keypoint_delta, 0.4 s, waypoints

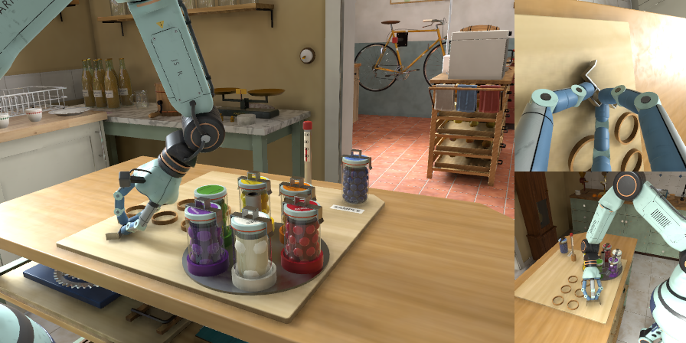R -270 335 774, -66 74 7, -28 -34 90, 11, tips 0 -17 146, 5 3 141, -13 11 146. Base. Camera 366, -1 30 95, 100 4 0

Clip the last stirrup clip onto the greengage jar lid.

R494458502508505509513513489t500508497i499499500m507488494 B500500500
